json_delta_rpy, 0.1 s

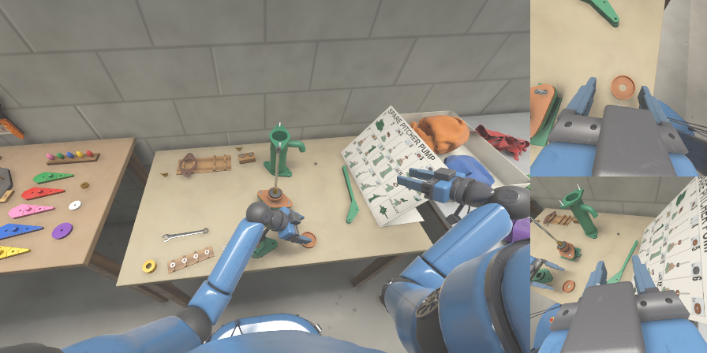R 472 -495 270, 78 36 -50, 42 -91 0, 48. L 427 -182 72, 5 -70 -71, -100 -6 0, 78. Base. Camera 106 -9 786, 63 -7 -78, -11 -99 0

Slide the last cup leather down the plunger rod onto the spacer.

{"left": {"position": {"x": -2.5, "y": -3.0, "z": -4.4}, "rotation": {"roll": -0.1, "pitch": 0.1, "yaw": -0.5}}}
